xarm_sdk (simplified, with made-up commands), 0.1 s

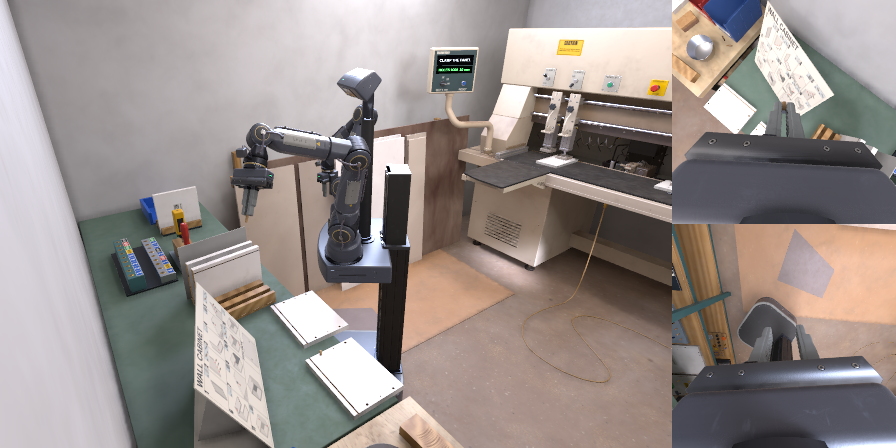R 150 -418 156, 0 0 -100, -71 -71 0, 34. L 327 558 481, 11 57 -81, 95 -31 -9, 6. Base. Camera 43 1611 946, 3 -90 -43, -100 -3 -1
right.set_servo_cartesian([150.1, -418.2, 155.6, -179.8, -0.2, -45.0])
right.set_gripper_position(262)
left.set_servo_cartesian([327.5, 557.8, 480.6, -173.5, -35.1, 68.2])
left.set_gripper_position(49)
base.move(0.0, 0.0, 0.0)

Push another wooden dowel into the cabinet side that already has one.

right.set_servo_cartesian([150.0, -418.3, 155.6, -179.8, -0.1, -45.0])
left.set_servo_cartesian([274.6, 589.5, 458.1, -170.7, -32.6, 66.7])
left.set_gripper_position(0)
base.move(-0.1, -0.1, 0.0)
